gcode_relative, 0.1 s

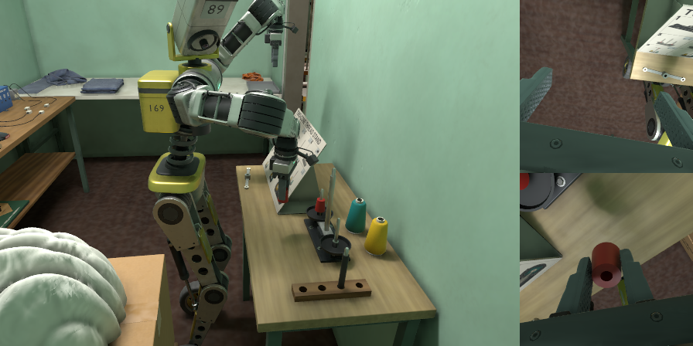R 319 -194 152, 0 0 -100, -34 -94 0, 30. L 313 463 436, 0 0 -100, 0 -100 0, 110. Base. Camera 218 -1150 689, 2 90 -44, 100 -2 2

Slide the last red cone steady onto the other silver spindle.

T1 G91 G1 X14.6 Y-14.1 Z10.2 A-0.1 B-0.1 C-0.6 S19.8
